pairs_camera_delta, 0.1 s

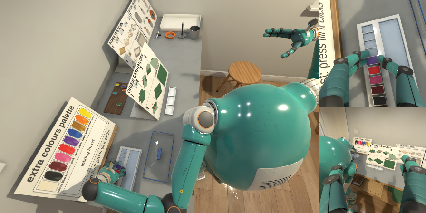R 530 -287 685, -97 23 6, -18 -88 43, 126, tips 0 -75 146, 12 74 147, -12 74 147. L -215 313 781, 13 4 99, 92 37 -14, 20, tips 0 20 145, 12 -15 145, -12 -21 147. Base. Camera 847, -7 -53 -84

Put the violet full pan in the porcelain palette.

R: position x=+0 y=+0 z=+0 | L: position x=+0 y=+0 z=-1 rotation rx=-0.1 ry=+0.9 rz=+0.6 grip=-15 thumb thumb_x=+0 thumb_y=-6 thumb_z=-2 index index_x=+0 index_y=+1 index_z=+0 middle middle_x=+0 middle_y=+12 middle_z=-3 | base forward=+0 left=+0 turn_left=+0.0
